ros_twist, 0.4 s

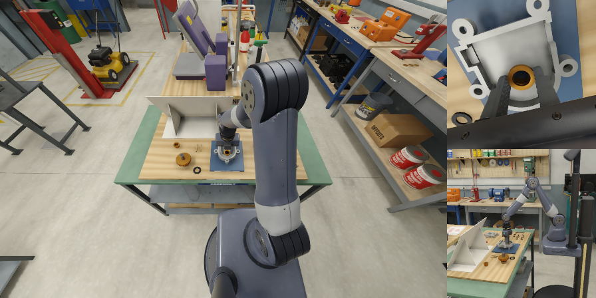R 459 136 71, -1 0 -100, 0 -100 0, 34. Base. Head 0 54. Camera 14 154 714, 58 0 -81, 0 -100 0

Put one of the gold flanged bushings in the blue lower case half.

twist: {linear: {x: 0.001, y: 0.002, z: -0.002}, angular: {x: 0.00, y: 0.00, z: 0.00}}
gripper: {position: 0.045}
cmd_vel: {linear: {x: 0.000, y: 0.000}, angular: {z: 0.000}}
head: {pan: 0.00, tilt: 0.00}
